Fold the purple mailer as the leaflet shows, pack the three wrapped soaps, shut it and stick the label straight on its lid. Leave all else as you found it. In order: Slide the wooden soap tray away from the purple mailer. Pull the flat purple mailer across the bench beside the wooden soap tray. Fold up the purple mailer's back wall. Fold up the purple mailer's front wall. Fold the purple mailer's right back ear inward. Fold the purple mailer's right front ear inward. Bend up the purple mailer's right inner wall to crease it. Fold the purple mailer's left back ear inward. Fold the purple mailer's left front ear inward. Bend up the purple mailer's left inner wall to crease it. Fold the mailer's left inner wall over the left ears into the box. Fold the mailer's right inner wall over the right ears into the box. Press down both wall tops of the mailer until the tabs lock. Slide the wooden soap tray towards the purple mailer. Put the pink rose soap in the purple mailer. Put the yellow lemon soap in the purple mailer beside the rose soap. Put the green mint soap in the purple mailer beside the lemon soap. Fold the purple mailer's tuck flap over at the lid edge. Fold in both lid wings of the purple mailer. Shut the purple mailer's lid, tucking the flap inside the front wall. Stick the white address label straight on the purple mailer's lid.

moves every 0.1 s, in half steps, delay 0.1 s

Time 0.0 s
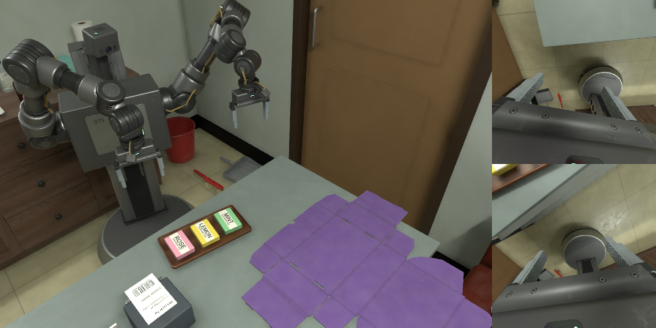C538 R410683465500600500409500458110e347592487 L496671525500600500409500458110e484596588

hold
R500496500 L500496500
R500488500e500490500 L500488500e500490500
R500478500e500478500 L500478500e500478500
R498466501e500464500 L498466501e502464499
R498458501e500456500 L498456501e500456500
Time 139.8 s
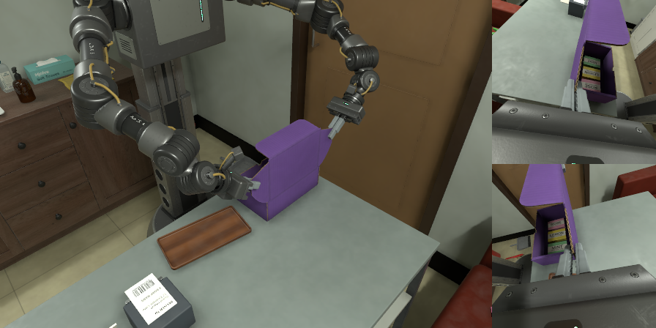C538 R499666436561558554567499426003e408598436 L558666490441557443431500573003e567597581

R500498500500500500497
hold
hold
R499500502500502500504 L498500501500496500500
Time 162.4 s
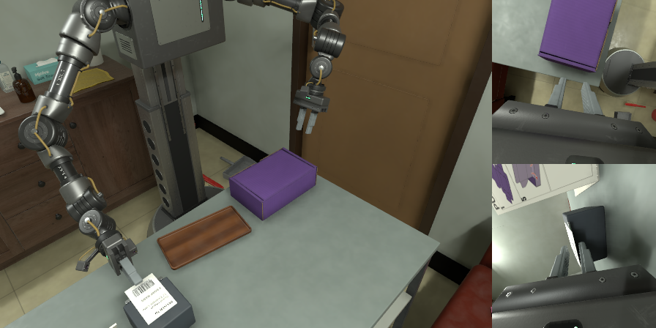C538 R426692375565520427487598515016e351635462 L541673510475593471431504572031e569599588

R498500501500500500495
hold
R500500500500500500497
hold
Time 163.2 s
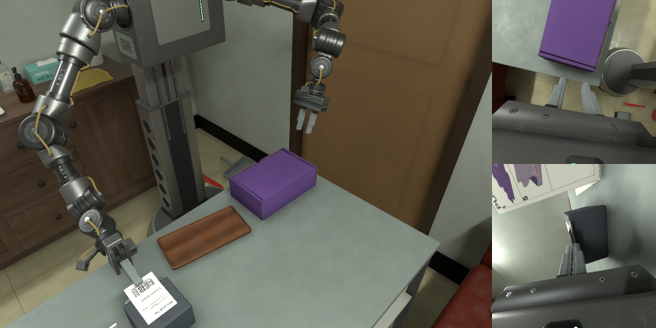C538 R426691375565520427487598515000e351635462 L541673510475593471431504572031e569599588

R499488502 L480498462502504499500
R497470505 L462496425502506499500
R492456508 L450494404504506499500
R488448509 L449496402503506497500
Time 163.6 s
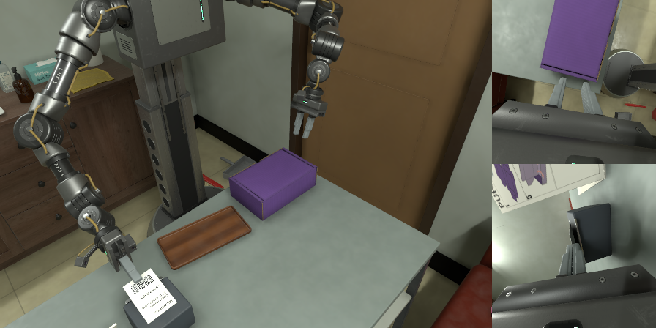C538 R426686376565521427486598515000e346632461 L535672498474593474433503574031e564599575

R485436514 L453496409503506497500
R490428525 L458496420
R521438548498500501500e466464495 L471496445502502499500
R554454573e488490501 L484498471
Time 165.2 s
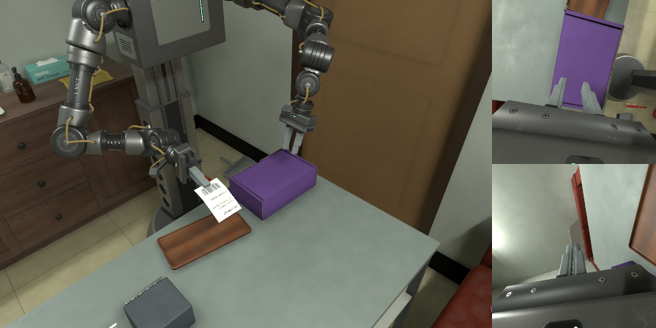C538 R470663436563520425487598515000e364654481 L526672480475594477436502577031e553596555

R573506597e590554584
R573510597e588546584
R572512595e586536585
R572516595e584526585
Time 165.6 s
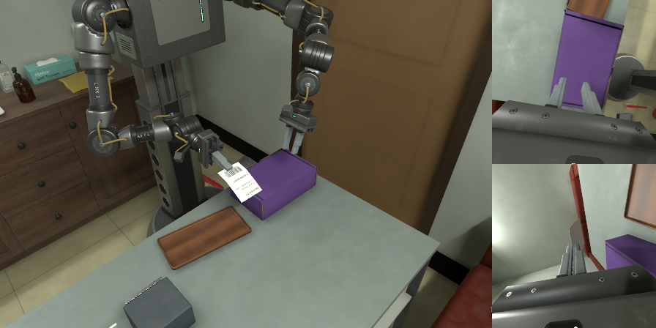C538 R484665455563520425487598515000e381664498 L526671480475594477436502577031e553596555

R572516595e582518584
R572518595502500499500e579510583
R569518590e574504578
R560518579e563498568
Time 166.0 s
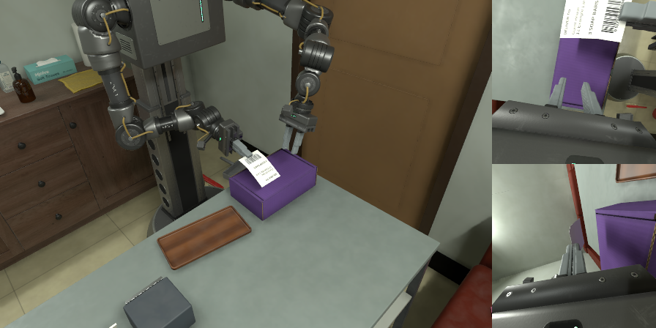C538 R498669474563520425487598515000e397666514 L526671480475594477436502577031e553596555

R541514555e543496547
R522508529e523498525
Re508500508
hold
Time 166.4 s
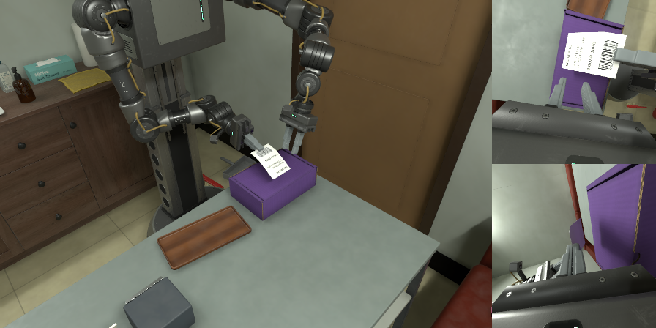C538 R504671481563520425487598515000e402666521 L526671480475594477436502577031e553596555

hold
R500500500
hold
hold
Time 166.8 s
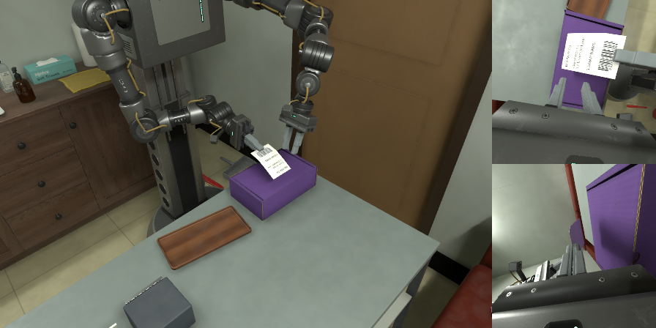C538 R504671481563520425487598515000e402666521 L526671480475594477436502577031e553596555

R502532499 L487516489
R506562498 L474532478
R502568499 L464542472
R497552503e499500504 L468544473
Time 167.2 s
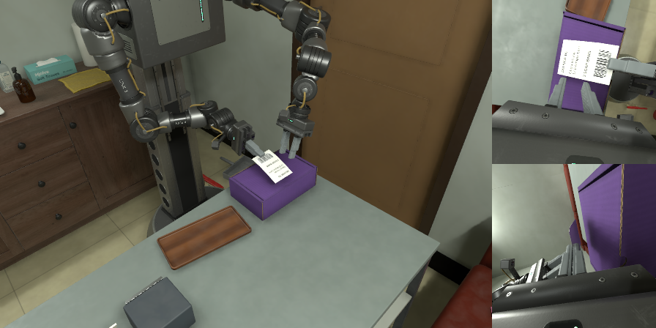C538 R505680481563520425487598515000e402666521 L522676477475594477436502577031e549599552

R492540510e497500505 L471546477
R491530513e496500507 L475546482
R494518508e498500507 L482540488
R497506503e501500502 L494532493
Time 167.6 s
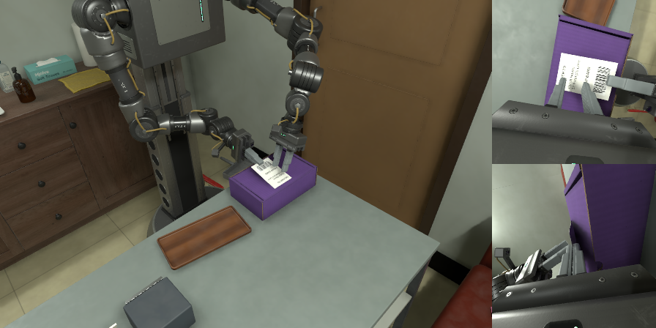C538 R503686483563520425487598515000e401666523 L517685473475594477436502577031e542604547

L499526498
R500500500500500500509 L501520502
L501512502500500500500
hold
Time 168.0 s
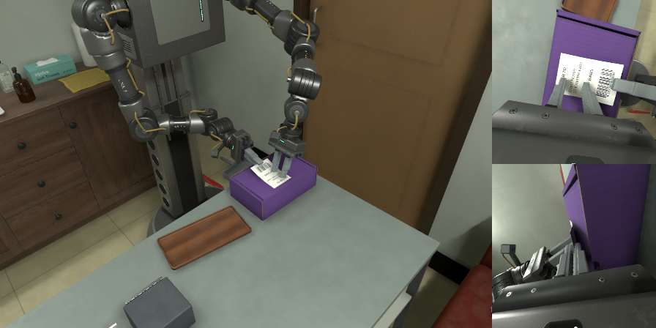C538 R503686483563520425487598515009e401666522 L517690473475594477436502577031e541606547

hold
R497498505
R485494521
R469488539 L500500500
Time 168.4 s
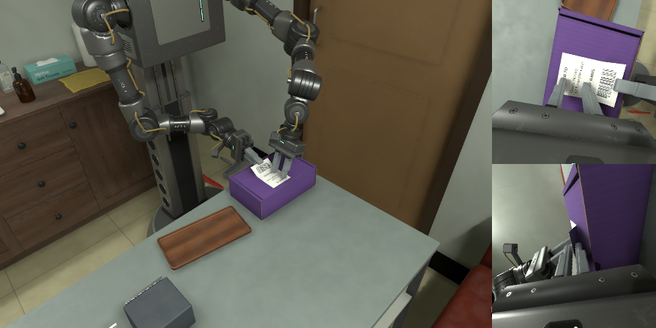C538 R503686484563520425487598515008e400666523 L517690473475594477436502577031e541606547

R453478558
R445468566500500500540e448504563 L500498500
R451464558500502500540e452500570 L500486500
R465466540500502500540e463496563 L495476497
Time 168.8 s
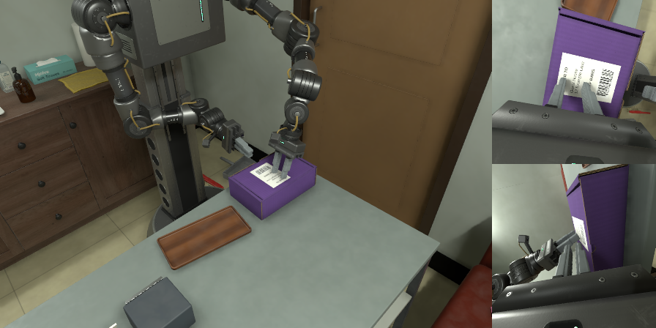C538 R493680496563521425487598516015e391667534 L517689473475594477436502577031e541606547

R475466531500500500540 L476480479
R475468529500500500530 L458494466
R475470529e475494540 L463512470
R475470529e473490548 L482522486
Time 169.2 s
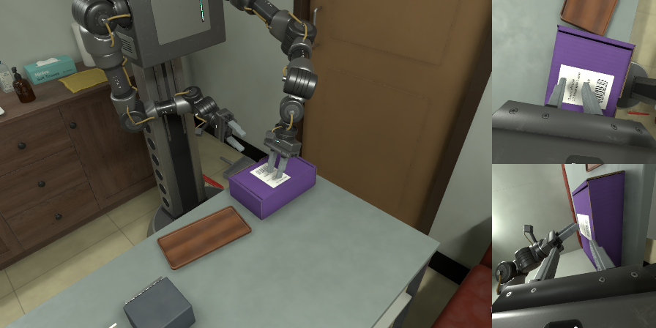C538 R488674502562521425487598516060e386666542 L511687468475594477436502577031e536604542

R477470529e476490543 L498520499
R480472528 L502504501
R486482518 L502488501
R492492508 L499478502
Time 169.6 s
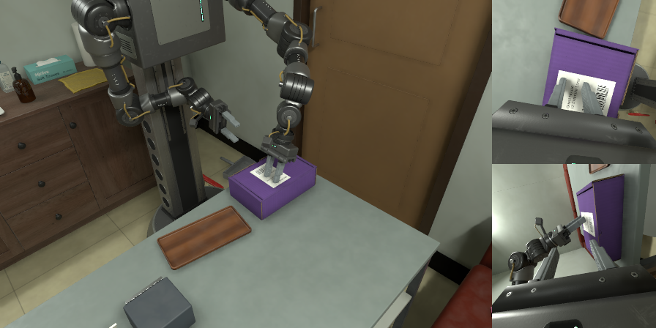C538 R484669507562521425486598516060e382664549 L511689468475594477436502577031e535605542

R497498503 L482482519
L465492540
R501498502 L456500555e532518537
L460502552
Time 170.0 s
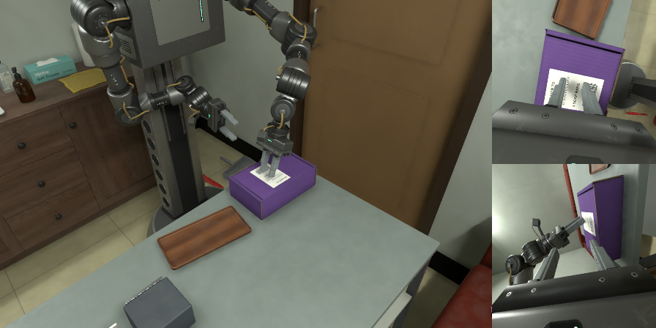C538 R483668508562521425487598516060e381664549 L505686474475594477436502577031e540607547

L472514534
L487524514
L498520501
L500508500
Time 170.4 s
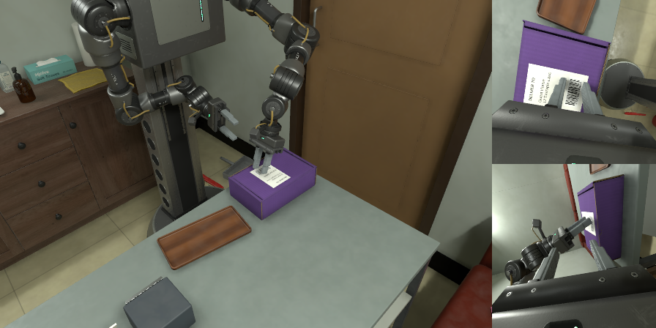C538 R483668507562521425487598516060e381664549 L502690479475594477436502577031e541610550

L500488500
L503476503
R500500500 L523480519
L542494534
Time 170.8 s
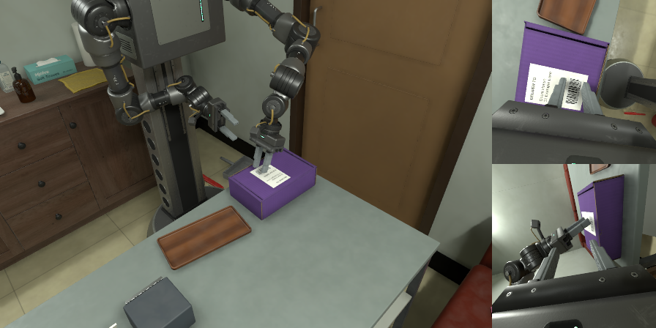C538 R483668507562521425487598516060e381664549 L503687480475594477436502577031e543609551

L539512531
L518522514
L501520502
L498502499
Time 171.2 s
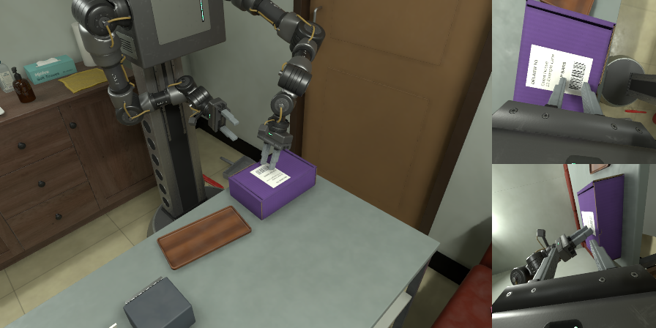C538 R483668508562521425487598516060e381664549 L508690484475594477436502577031e546610555

L507466504
L520434511500500500540
L541428524
L561442536
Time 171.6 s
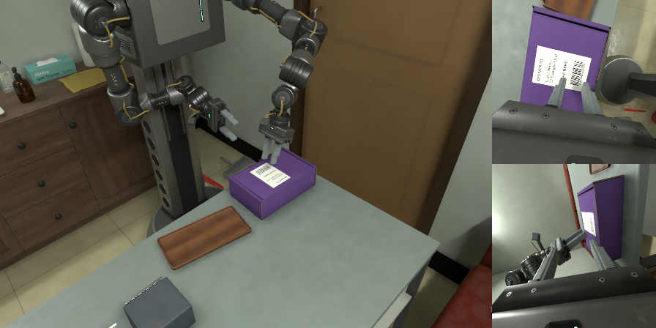C538 R483668507562521425487598516060e381664549 L512680486475594477436502577042e551605558

L573454543
L576460544
L571466543e543468553
L566470541
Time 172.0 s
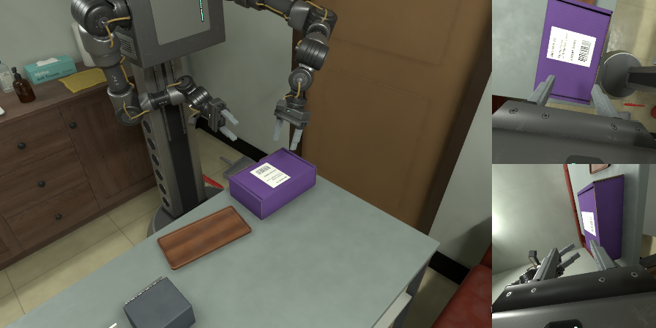C538 R483668507562521425487598516060e381664549 L527672495475594477436502577071e561599568

L544480528
L522488515
L509496504
L502498499
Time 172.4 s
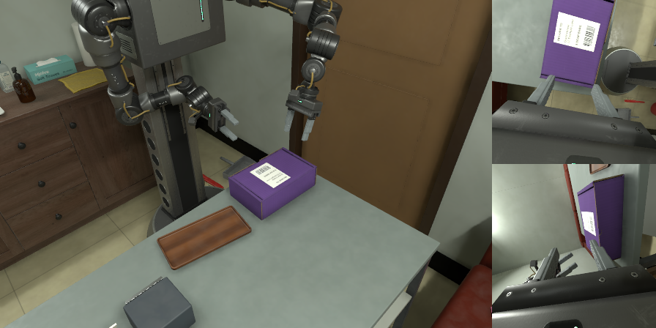C538 R483668508562521425487598516060e381664549 L533669499475594477436502577071e564596573

hold
hold
hold
hold
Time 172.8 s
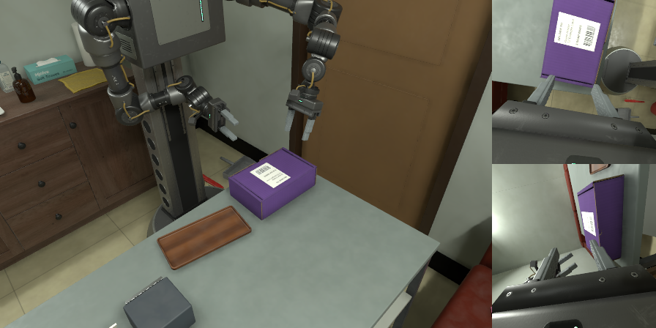C538 R483668508562521425487598516060e381664549 L533669498475594477436502577071e564596573

hold
hold
hold
hold
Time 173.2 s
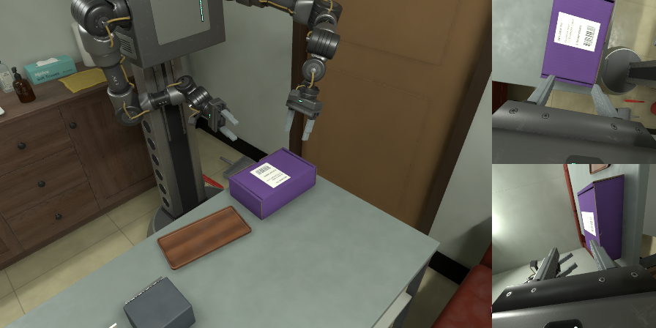C538 R483668507562521425487598516060e381664549 L533669498475594477436502577071e564596573

done
